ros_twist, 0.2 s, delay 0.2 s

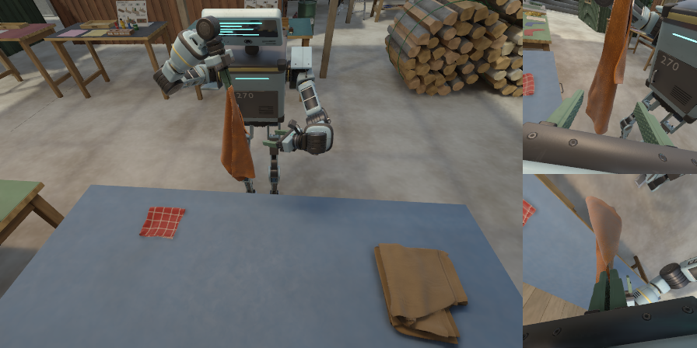R 419 -57 1297, 17 26 -95, -87 48 -2, 3. L 528 121 1124, -50 -82 -29, -85 52 0, 78. Base. Camera 1328 167 1736, -69 -8 -72, -8 100 -4

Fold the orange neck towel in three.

right_twist: {linear: {x: 0.000, y: 0.000, z: 0.000}, angular: {x: 0.00, y: 0.00, z: 0.00}}
right_gripper: {position: 0.006}
left_twist: {linear: {x: 0.000, y: 0.000, z: 0.000}, angular: {x: 0.00, y: 0.00, z: 0.00}}
left_gripper: {position: 0.078}
cmd_vel: {linear: {x: 0.000, y: 0.000}, angular: {z: 0.00}}
